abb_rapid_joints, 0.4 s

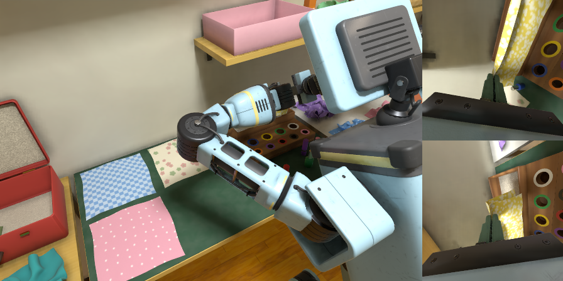R joints 152 26 -107 118 -126 78 10, 582 -79 222, 83 0 -56, -56 1 -83, 2. L joints 140 33 -94 120 49 -85 0, 582 103 223, 83 0 -56, -56 0 -83, 2. Torso joints 319. Base. Camera -141 593 762, 71 -32 -63, -46 -89 -7
T_ROB_R: MoveAbsJ [152.0,26.3,-107.4,117.9,-125.8,77.6,9.8], vmax, fine, tool0;
T_ROB_R: g_MoveTo 1.9;
T_ROB_L: MoveAbsJ [140.0,33.2,-94.4,120.4,48.8,-85.2,0.4], vmax, fine, tool0;
T_ROB_L: g_MoveTo 1.8;
Set_torso [319.0];
Set_base [0.0,0.0,0.0];

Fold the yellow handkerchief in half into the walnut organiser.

T_ROB_R: MoveAbsJ [152.0,26.1,-107.4,117.8,-125.8,77.8,9.9], vmax, fine, tool0;
T_ROB_R: g_MoveTo 0.0;
T_ROB_L: MoveAbsJ [140.0,33.4,-94.4,120.6,48.6,-85.1,0.4], vmax, fine, tool0;
T_ROB_L: g_MoveTo 0.0;
Set_base [5.7,-21.3,0.0];
